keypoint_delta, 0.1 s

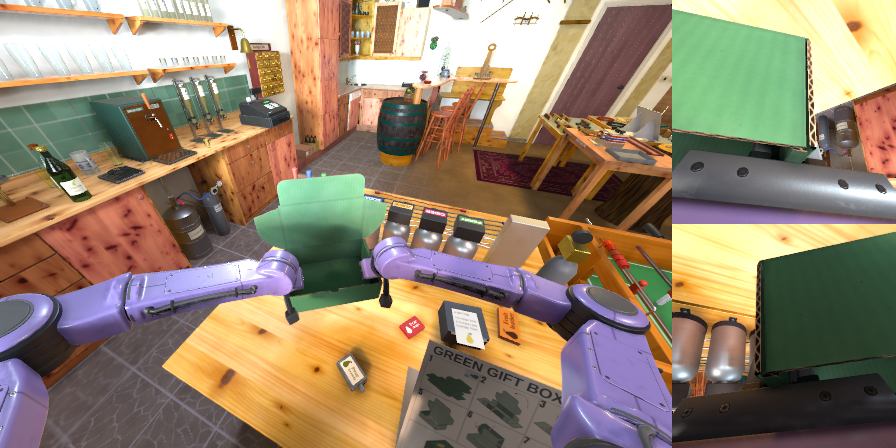R 105 542 441, -10 86 51, -98 0 -20, 13. L -140 545 393, -10 88 47, -98 0 -19, 13. Base. Camera 766, 0 63 78, 100 0 0

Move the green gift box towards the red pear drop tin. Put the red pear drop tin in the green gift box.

R503571503489500496515500501 L505571500513499507487498501 B500500500
